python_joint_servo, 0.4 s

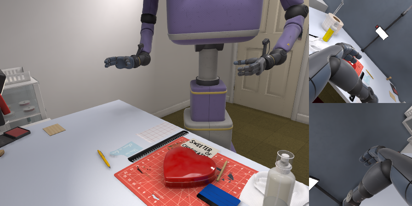R joints -38 14 1 91 64 49 49, 235 -441 1051, 100 1 -4, 2 -100 5, 83, tips 17 -11 104, 26 92 107, 7 92 107. L joints -4 32 -46 84 -20 26 129, 287 77 1030, -7 -99 -13, -99 6 13, 83, tips 17 11 104, 26 -92 107, 7 -92 107. Torso joints 636. Camera 1192 -172 1231, -93 -11 -36, -10 99 -5
right.servo_j([-0.666, 0.237, 0.020, 1.581, 1.112, 0.854, 0.849])
right.gripper.move(0.083)
right.move_thumb(0.017, -0.011, 0.104)
right.move_index(0.026, 0.092, 0.107)
right.move_middle(0.007, 0.092, 0.107)
left.servo_j([-0.061, 0.565, -0.796, 1.466, -0.356, 0.456, 2.249])
left.gripper.move(0.083)
left.move_thumb(0.017, 0.011, 0.104)
left.move_index(0.026, -0.092, 0.107)
left.move_middle(0.007, -0.092, 0.107)
torso.move(0.636)

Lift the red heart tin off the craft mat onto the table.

right.servo_j([-0.662, 0.239, 0.021, 1.577, 1.113, 0.853, 0.852])
left.servo_j([-0.058, 0.565, -0.799, 1.467, -0.356, 0.451, 2.250])
left.gripper.move(0.075)
left.move_thumb(0.053, -0.017, 0.103)
left.move_index(0.026, -0.103, 0.104)
left.move_middle(0.007, -0.103, 0.104)
